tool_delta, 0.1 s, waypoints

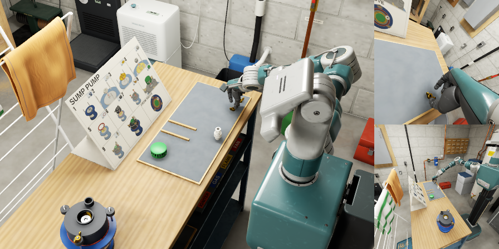R 168 1146 1297, 1 100 0, -35 0 94, 13, tips 15 27 125, 15 67 126, 6 43 75, -10 41 65, -21 39 59. Base. Camera 1194, -1 70 72, 100 1 0

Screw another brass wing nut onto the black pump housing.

R499501503500500499501t501500500i500500499m500500500r500500500l500500500 B500500500
